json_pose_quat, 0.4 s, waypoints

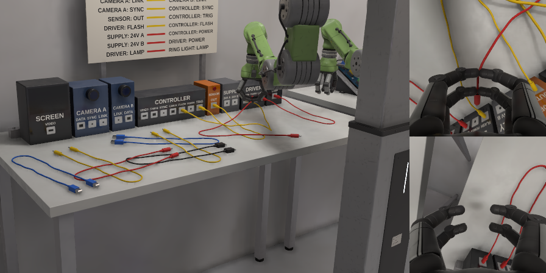R 439 -351 75, 0 1 -100, -42 91 0, 40, tips 18 -28 131, 18 28 130, -18 28 131, -18 -28 131. L 499 -9 71, -1 1 -100, 68 74 0, 0, tips 18 8 131, 18 -5 131, -18 -8 130, -18 8 130. Base. Camera -953 1305 551, 76 -57 -30, -60 -80 2
{"right": {"position": [0.439, -0.351, 0.075], "rotation": [0.002, -0.213, 0.977, 0.003], "gripper": 0.040, "thumb": [0.018, -0.028, 0.131], "index": [0.018, 0.028, 0.130], "middle": [-0.018, 0.028, 0.131], "ring": [-0.018, -0.028, 0.131]}, "left": {"position": [0.499, -0.009, 0.071], "rotation": [0.004, -0.364, -0.931, -0.002], "gripper": 0.000, "thumb": [0.018, 0.008, 0.131], "index": [0.018, -0.005, 0.131], "middle": [-0.018, -0.008, 0.130], "ring": [-0.018, 0.008, 0.130]}, "base": [0.000, 0.000, 0.000]}

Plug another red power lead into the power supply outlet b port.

{"right": {"position": [0.438, -0.351, 0.075], "gripper": 0.041}, "left": {"position": [0.533, -0.030, 0.053], "rotation": [0.000, -0.076, -0.997, -0.001], "thumb": [0.018, -0.002, 0.124], "index": [0.018, 0.011, 0.121], "middle": [-0.018, 0.006, 0.121], "ring": [-0.018, -0.006, 0.121]}}
